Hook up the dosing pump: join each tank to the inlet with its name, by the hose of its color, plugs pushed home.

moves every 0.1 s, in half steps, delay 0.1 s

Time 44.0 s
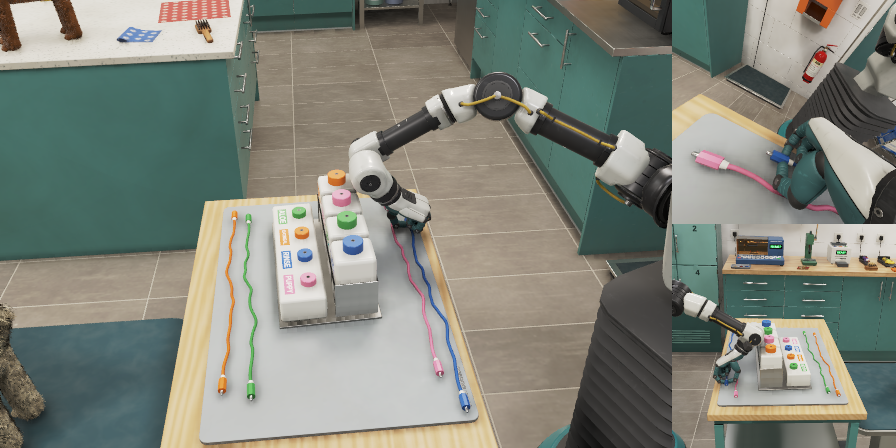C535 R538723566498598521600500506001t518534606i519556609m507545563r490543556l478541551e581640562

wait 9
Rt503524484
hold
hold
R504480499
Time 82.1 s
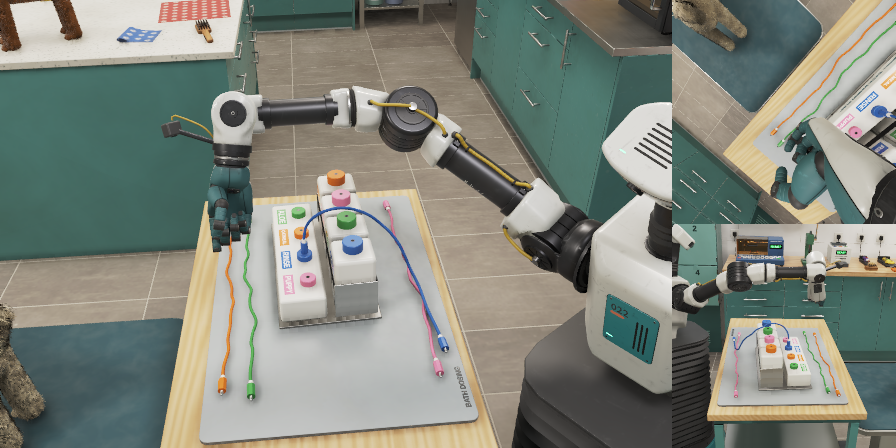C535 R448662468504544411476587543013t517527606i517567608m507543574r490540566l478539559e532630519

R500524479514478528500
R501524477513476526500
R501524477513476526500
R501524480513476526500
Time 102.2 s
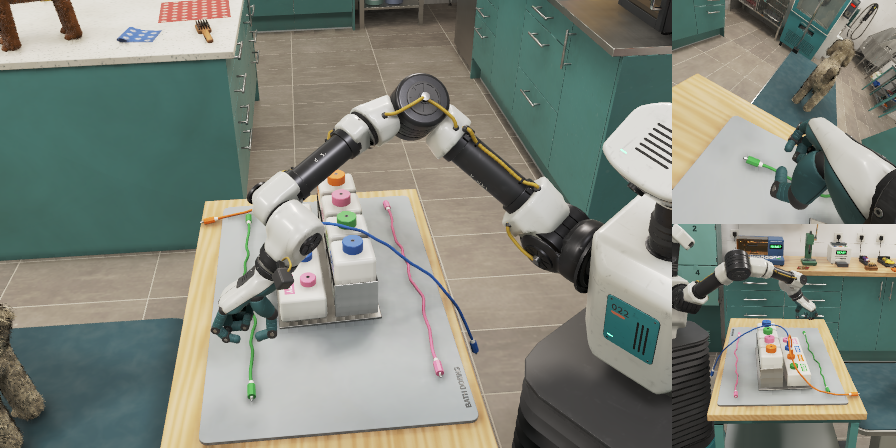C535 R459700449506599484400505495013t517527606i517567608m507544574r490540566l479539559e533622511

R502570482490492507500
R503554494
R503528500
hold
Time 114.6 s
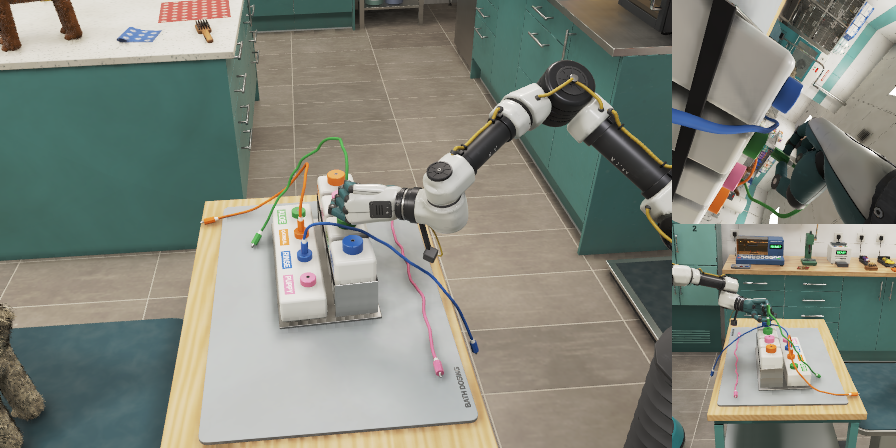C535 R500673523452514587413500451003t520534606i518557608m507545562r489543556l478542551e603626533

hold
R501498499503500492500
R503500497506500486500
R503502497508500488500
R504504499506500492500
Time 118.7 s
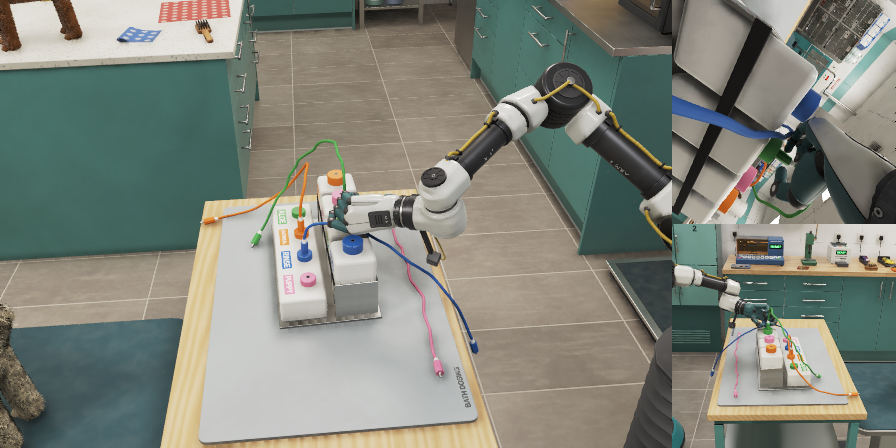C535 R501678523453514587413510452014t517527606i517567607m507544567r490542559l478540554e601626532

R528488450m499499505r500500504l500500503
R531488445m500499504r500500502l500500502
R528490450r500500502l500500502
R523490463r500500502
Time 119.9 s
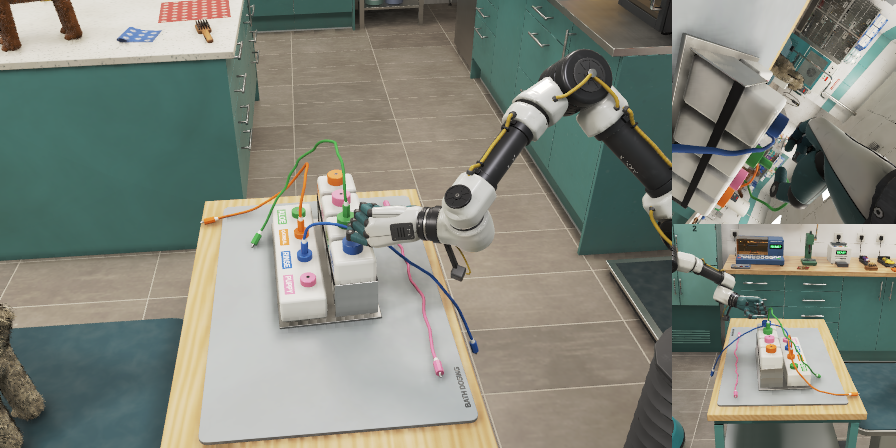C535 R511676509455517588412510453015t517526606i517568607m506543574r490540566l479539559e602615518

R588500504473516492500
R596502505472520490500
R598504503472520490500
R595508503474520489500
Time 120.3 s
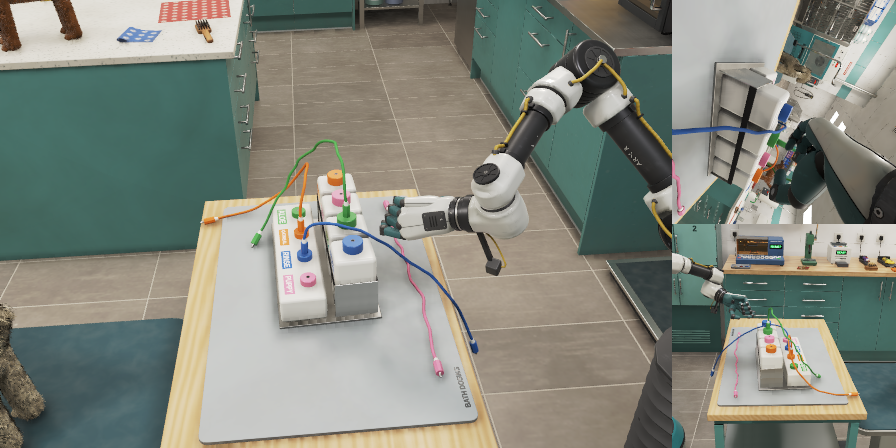C535 R529677511466536587408506462018t517524606i517570607m506543574r490540566l479539559e610616530

R588508501476518489500
R572506502481516491500
R552504501486512494500
R530502500
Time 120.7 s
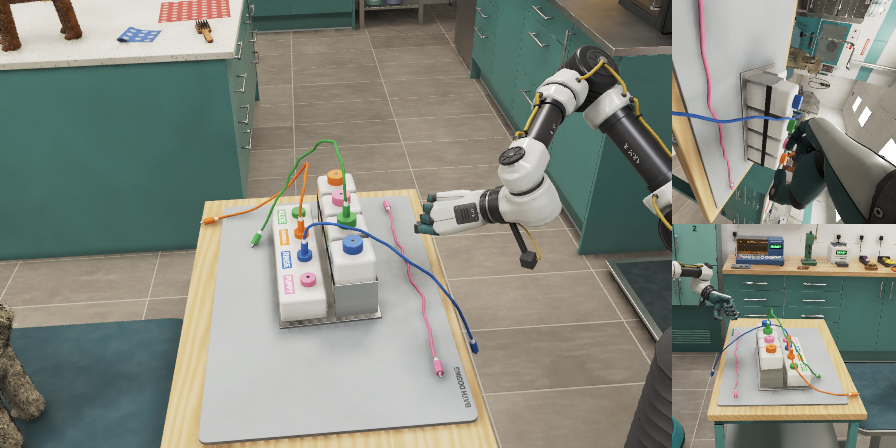C535 R546680511479551583405507471018t517524606i517570607m506543574r490540566l479539559e615623542

R511498498499504499500
hold
hold
hold
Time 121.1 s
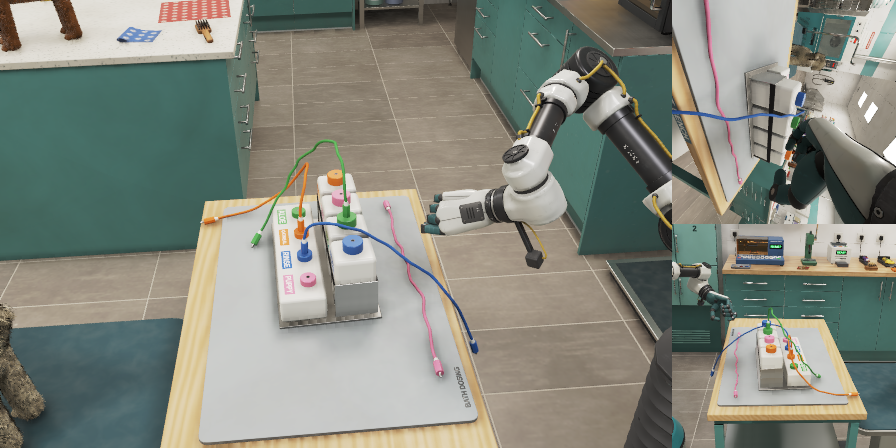C535 R548680511481553583404508473018t517524606i517570607m506543574r490540566l479539559e616624544

B499499501
B497497504
B493494509
B489490514
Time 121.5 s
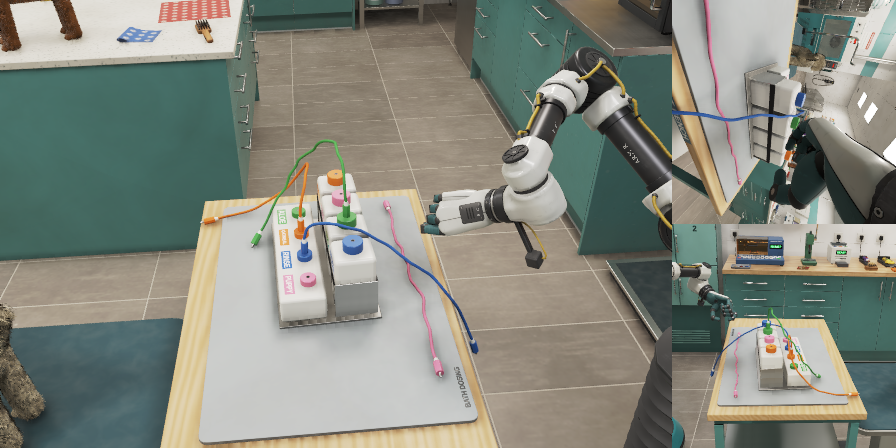C535 R548680511481553583404508473018t517524606i517570607m506543574r490540566l479539559e616624544

B485487519
B481484523
B478481527
B475477531
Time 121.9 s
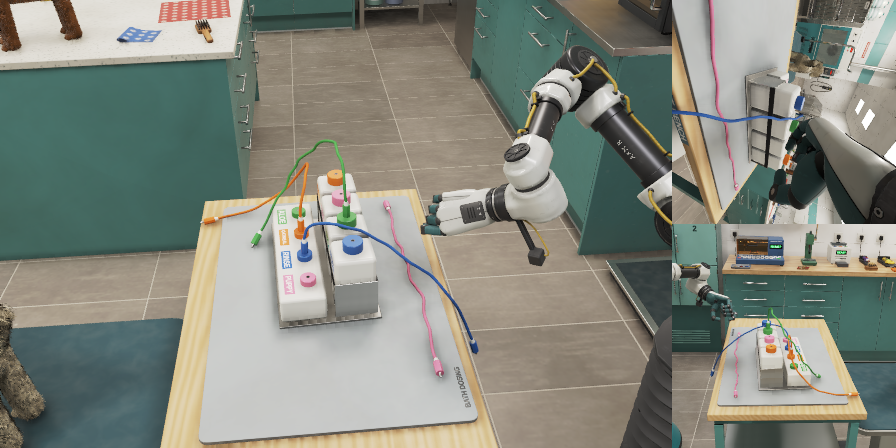C535 R547680511476553581406508467018t517524606i517570607m506543574r490540566l479539559e613625548

B472475535
B470473538
B468471541
B467468543
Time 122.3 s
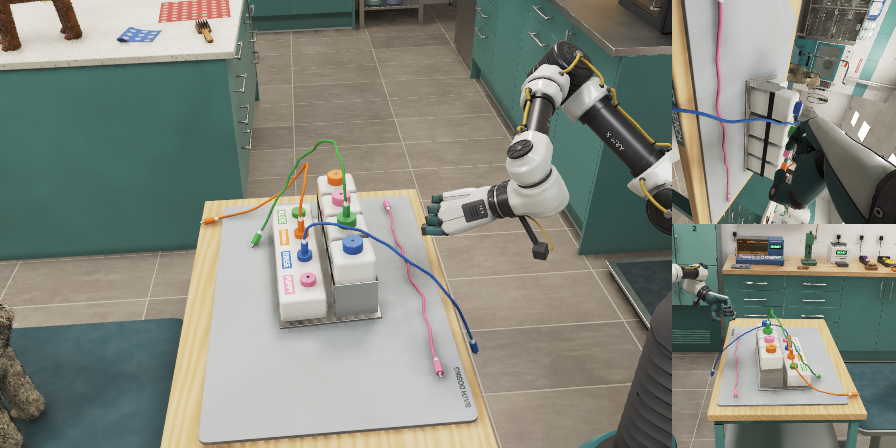C535 R546680511467553578410508457018t517524606i517570607m506543574r490540566l479539559e608625554

B465466546
B463465548
B462465549
B462465549
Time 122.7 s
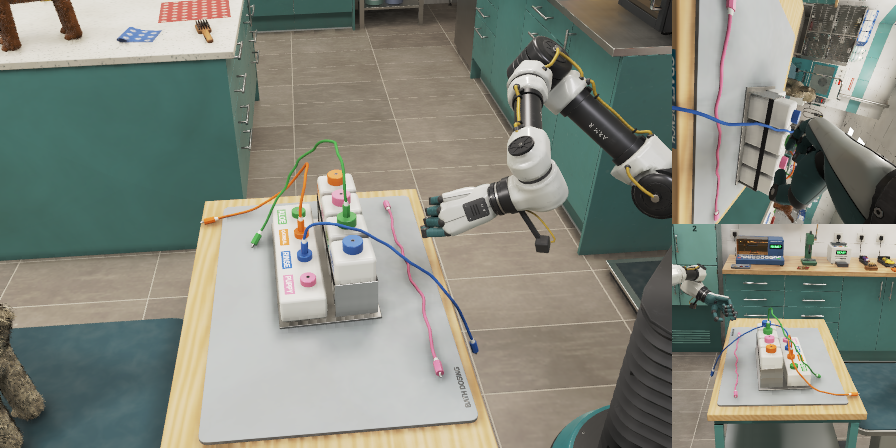C535 R544681511457553573417508445018t517524606i517570607m506543574r490540566l479539559e600625562

B461465549
B461464549
B462464549
B463465548
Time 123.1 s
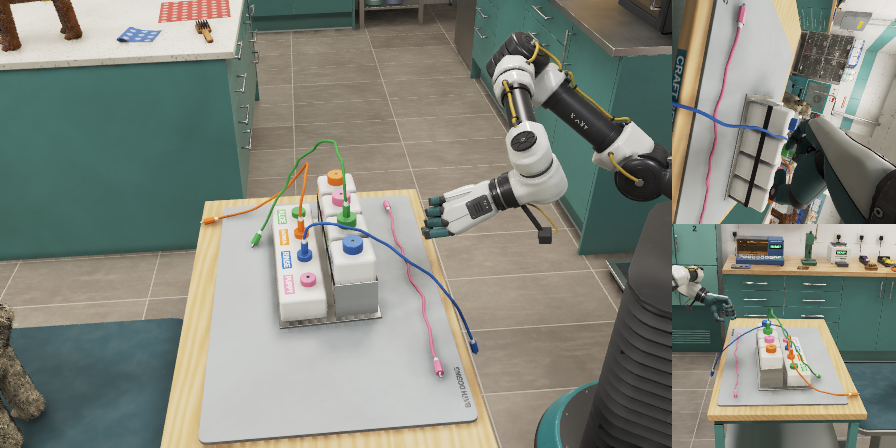C535 R543680510446553566426508433018t517524606i517570607m506543574r490540566l479539559e590624568

B465467546
B467469543
B468471541
B470473538
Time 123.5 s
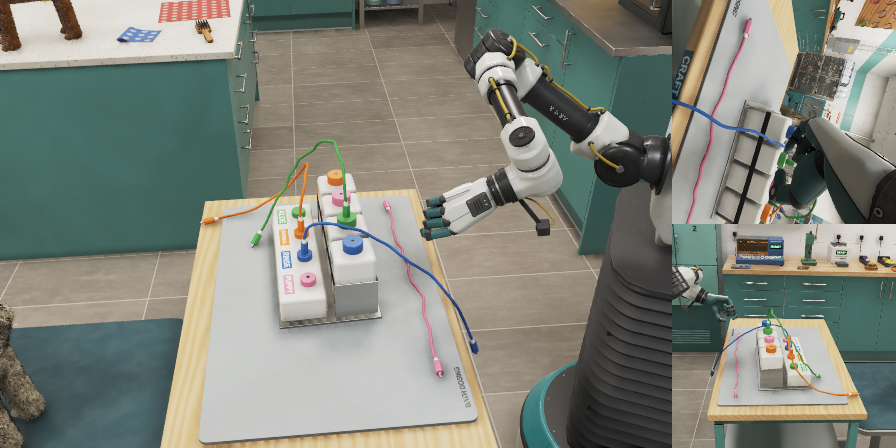C535 R541680509438553558436508424018t517524606i517570607m506543574r490540566l479539559e580624573

B472475535
B475477532
B478481527
B481483523
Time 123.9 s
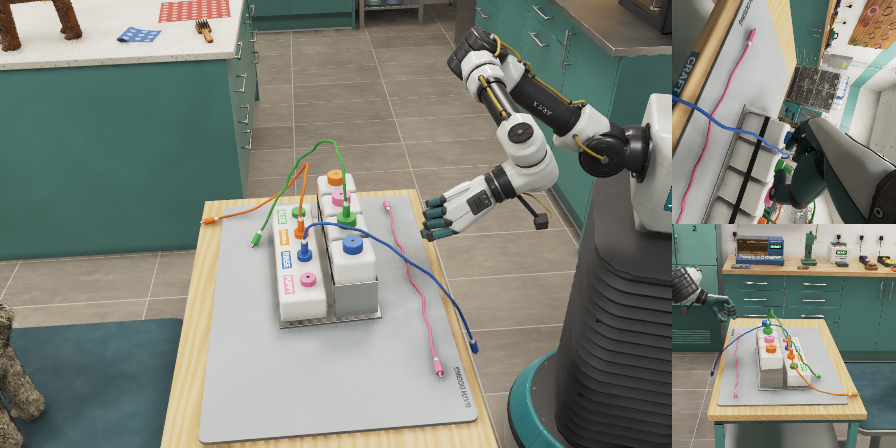C535 R540680509432553551444508417018t517524606i517570607m506543574r490540566l479539559e572624576

B485487519
B489490515
B493493510
B496497505
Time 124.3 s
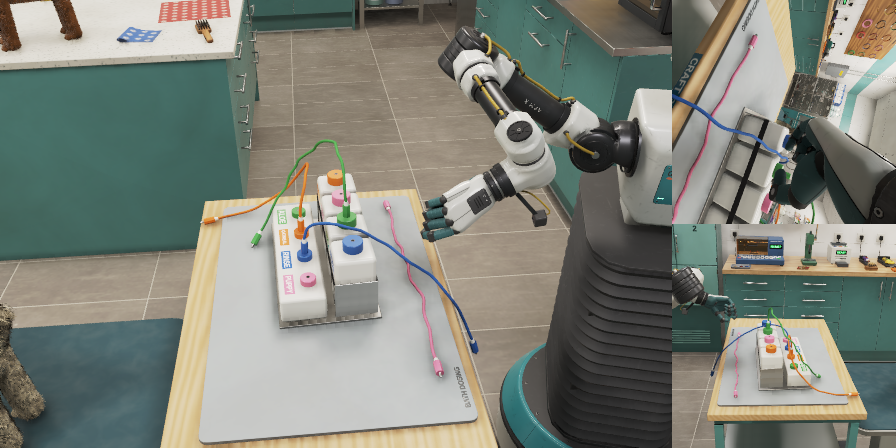C535 R540680509430553547449508415018t517524606i517570607m506543574r490540566l479539559e568624578

B495499504
B488499511
B476497524
B463495536
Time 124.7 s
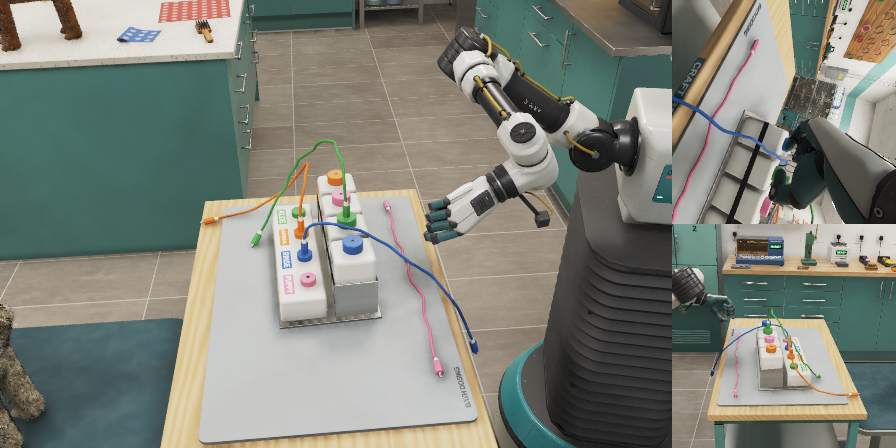C535 R542681507428553546451508413018t517524606i517570607m506543574r490540566l479539559e567624578

B453493546
B445492554
B439491560
B437490562
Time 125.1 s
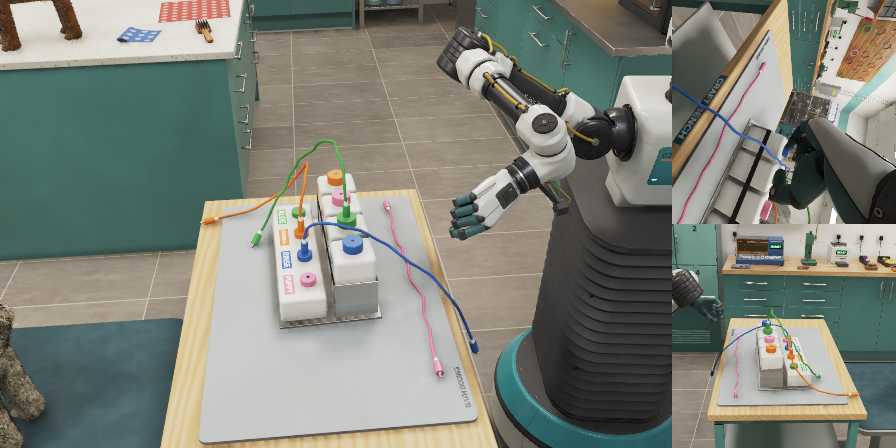C535 R553680510423553535464508407018t517524606i517570607m506543574r490540566l479539559e567625583

B436490563
B438490562
B443491557
B450493549
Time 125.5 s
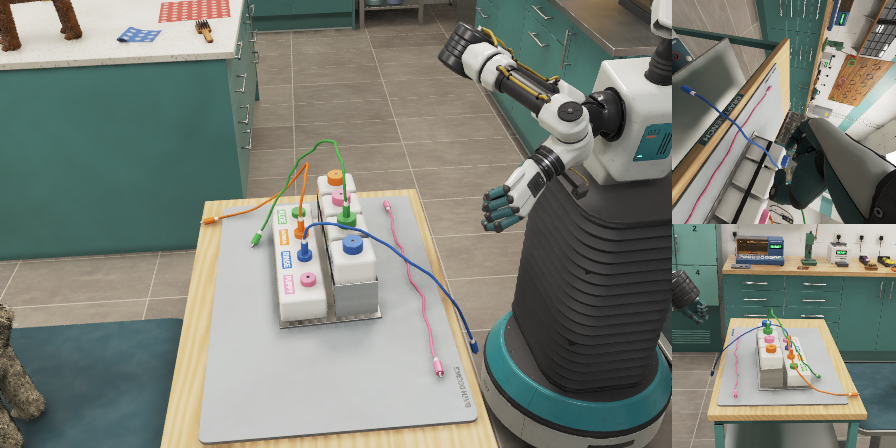C535 R568680515417553519482508402018t517524606i517570607m506543574r490540566l479539559e568625588

B458494541
B469496531
B482498519
hold
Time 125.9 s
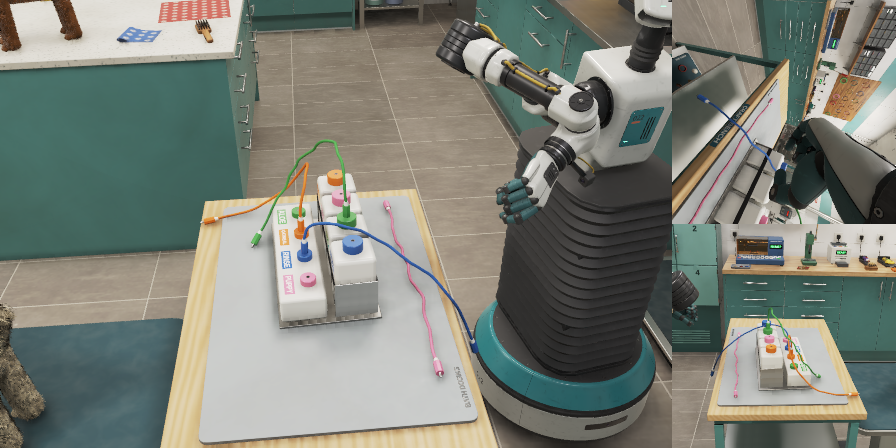C535 R575680519416553510493508401018t517524606i517570607m506543574r490540566l479539559e568624592

hold
hold
hold
hold
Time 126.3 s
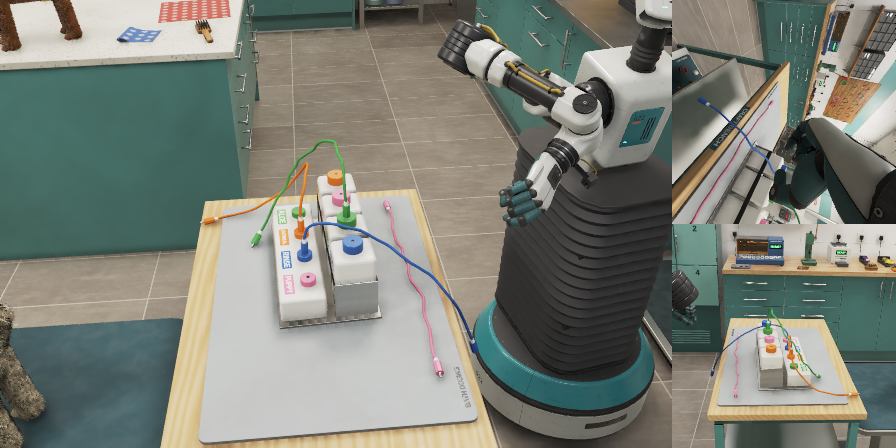C535 R576681518416553510494508401018t517524606i517570607m506543574r490540566l479539559e568624592

hold
hold
hold
R499518487500502500500
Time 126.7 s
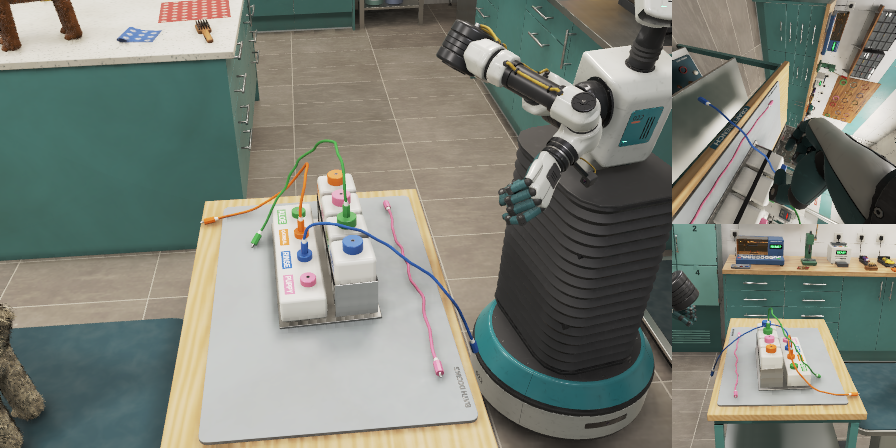C535 R576680518416553510494508401018t517524606i517570607m506543574r490540566l479539559e568624593

R496542471501504499500
R491568457502506496500
R488582451499506496500
R488592454499506496500
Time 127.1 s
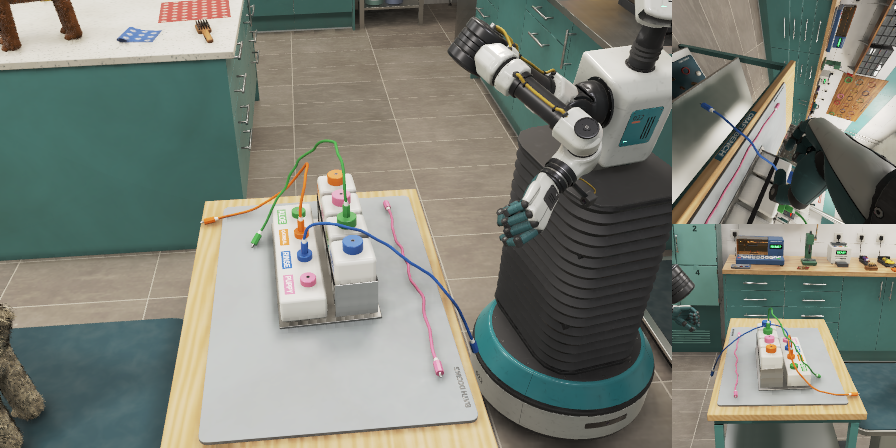C535 R574691512417554513490509401018t517524606i517570607m506543574r490540566l479539559e573621585

R491596460
R494600470500502497500
R495600480499502499500
R496600487
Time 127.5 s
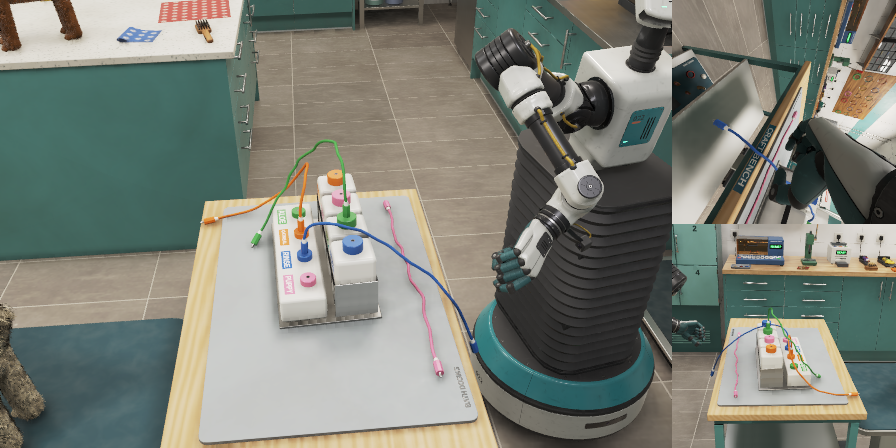C535 R572712504418556516487509401018t517524606i517570607m506543574r490540566l479539559e584622568

R499594493499500499500
R501574499
R501552501
R503526503
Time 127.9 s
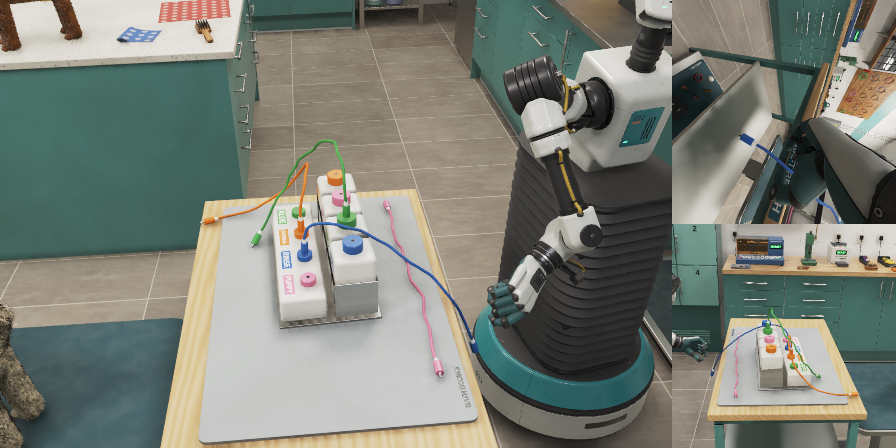C535 R572731502419556516487509401018t517524606i517570607m506543574r490540566l479539559e595629552

hold
hold
hold
R500496503
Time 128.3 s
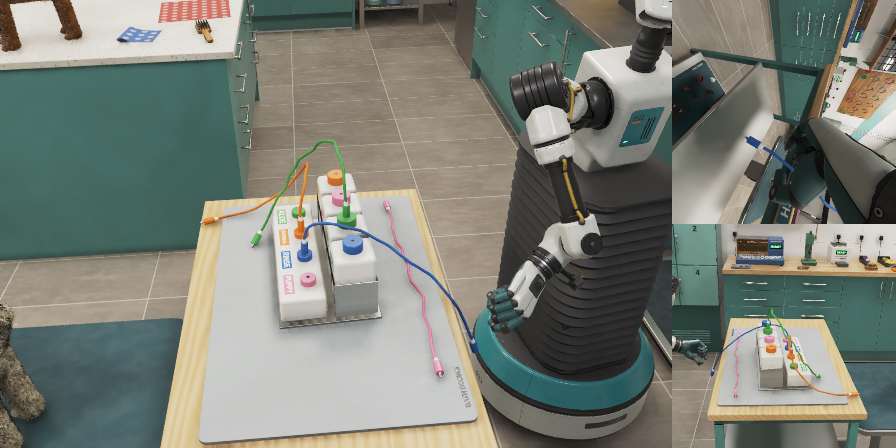C535 R572733502419556516487509401018t517524606i517570607m506543574r490540566l479539559e597631549

hold
hold
hold
R496510496496500496500t500503499i501498499
R491526490492502491500t500509497i501492497m500500498r500500498l500500498
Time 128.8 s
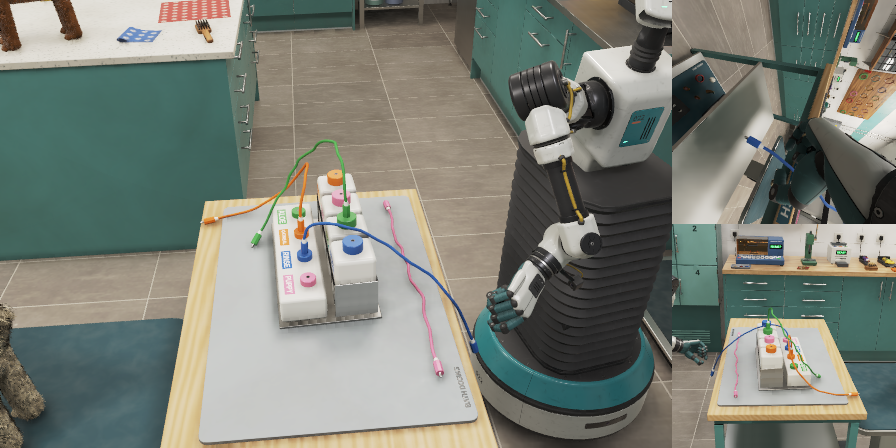C535 R572734502419557515487509401018t517524606i517570607m506543574r490540566l479539559e597631550

R485542487488502487500t500504499i501496499m500500499r501500500l500500499
R484548482487500485500t501509497i501491497m500500497r500500498l500500498
R487540485488500487500t500496502i499503502m500500501r500500502l500500501
R491528490491500490500
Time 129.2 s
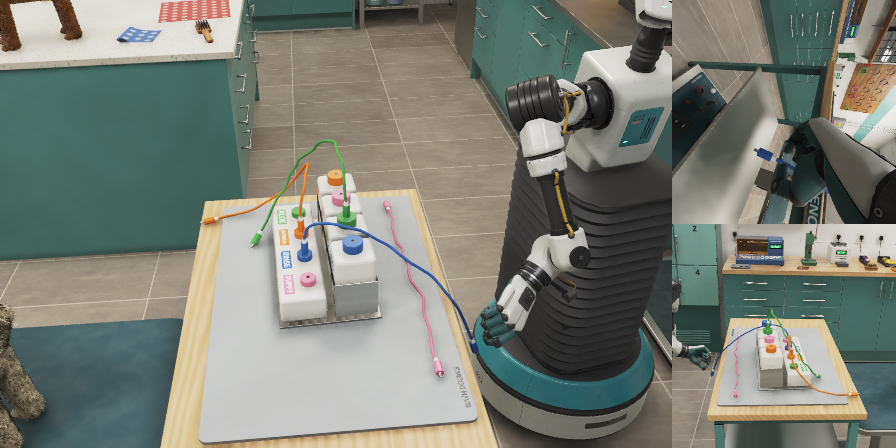C535 R569743498425565511487502401005t518533604i518562605m506543572r490540564l478539558e595636548

R496512496
hold
R501496501
hold
hold
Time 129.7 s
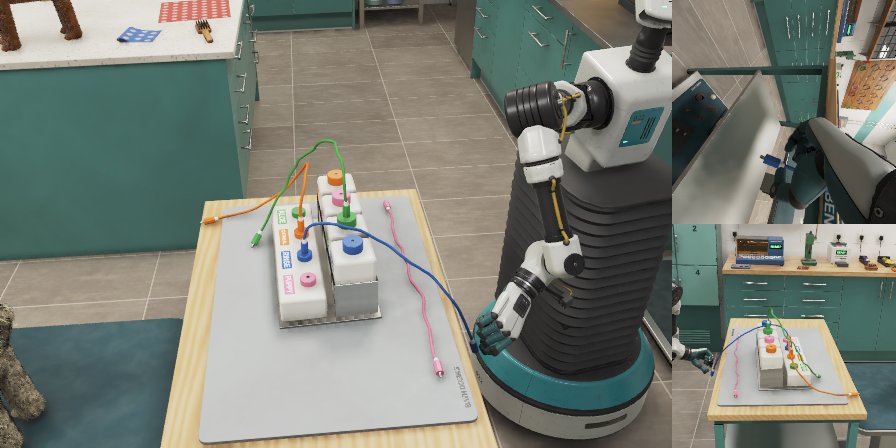C535 R568746497427568510487500401014t517526607i517567608m506543574r490540566l478539559e595639546

R496500504
R491506505500502503500
R486512505
R486512505500500503500
R487510504499500501500
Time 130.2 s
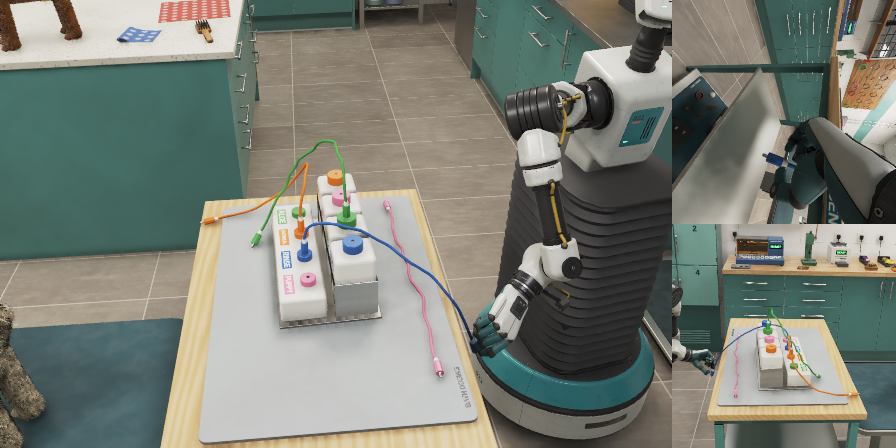C535 R566748497426567510486500401014t517526607i517567608m506543574r490540566l478539559e595641546

R490506504
hold
hold
hold
